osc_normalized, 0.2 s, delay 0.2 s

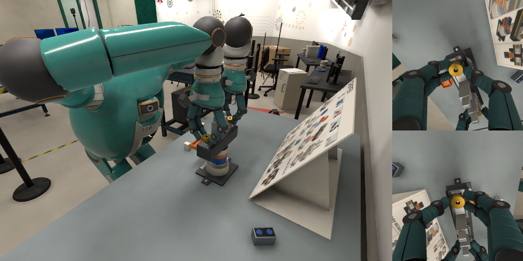R 483 -200 168, -1 -1 -100, -96 30 0, 22, tips 0 -21 145, 12 17 146, -12 18 146. L 509 -72 168, 0 0 -100, 81 -59 0, 20, tips 0 18 144, 12 -20 146, -12 -18 145. Base. Camera 652 -601 433, -38 78 -50, 90 43 -2

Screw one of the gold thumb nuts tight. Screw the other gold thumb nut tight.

[-0.001, 0.002, 0.002, 0.001, -0.003, 0.643, 0.65, 0.000, -0.009, 0.007, 0.000, 0.005, 0.006, 0.000, 0.015, 0.007, 0.001, 0.007, 0.000, 0.000, -0.003, 0.640, 0.69, 0.000, -0.009, 0.011, 0.000, -0.012, 0.008, 0.000, 0.008, 0.016, 0.000, 0.000, 0.000]
